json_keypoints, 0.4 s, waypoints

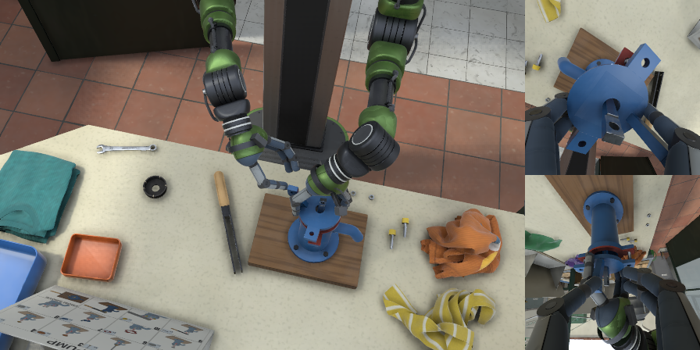R 520 30 281, 17 75 -64, -98 22 0, 30, tips 0 -24 145, 12 22 146, -12 23 147. L 555 110 216, 11 -8 -99, 38 -92 11, 74, tips 0 48 146, 12 -46 147, -12 -40 146. Camera 1038 64 1277, -45 -8 -89, -18 98 1
{"right": {"points": [499.6, -59.2, 357.8, 544.1, 24.9, 280.5, 495.7, 35.9, 280.6], "thumb": [0.0, -24.2, 145.3], "index": [11.5, 22.4, 146.3], "middle": [-11.5, 22.7, 146.9]}, "left": {"points": [542.2, 119.4, 334.6, 573.2, 66.9, 221.0, 537.6, 153.7, 210.4], "thumb": [0.0, 48.4, 145.5], "index": [11.5, -46.2, 147.0], "middle": [-11.5, -40.1, 146.1]}}

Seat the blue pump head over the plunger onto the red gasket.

{"right": {"points": [500.0, -58.3, 357.9, 544.3, 25.8, 280.7, 496.0, 36.7, 280.7], "thumb": [0.0, -23.9, 145.2], "index": [11.5, 22.5, 146.2], "middle": [-11.5, 22.8, 146.8]}, "left": {"points": [541.5, 120.2, 332.3, 580.9, 47.4, 221.4, 528.9, 174.1, 205.5], "thumb": [0.0, 64.2, 145.6], "index": [11.5, -64.5, 146.4], "middle": [-11.5, -76.4, 143.5]}}
